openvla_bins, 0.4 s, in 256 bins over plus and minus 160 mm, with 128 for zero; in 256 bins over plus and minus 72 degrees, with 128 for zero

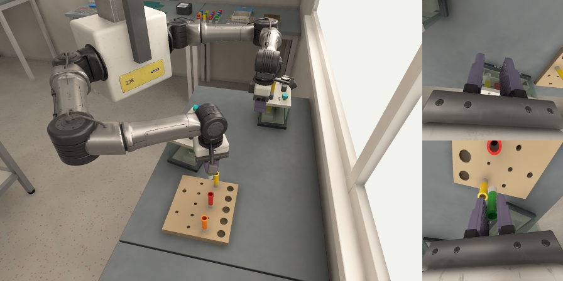R -2 77 803, 0 74 67, -97 15 -17, 15. L 180 -128 965, -1 74 67, -24 65 -72, 26. Base. Camera 739, 1 -74 -67

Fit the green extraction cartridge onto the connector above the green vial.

99 53 145 129 103 105 33 128 128 128 128 128 128 72 128 128 128
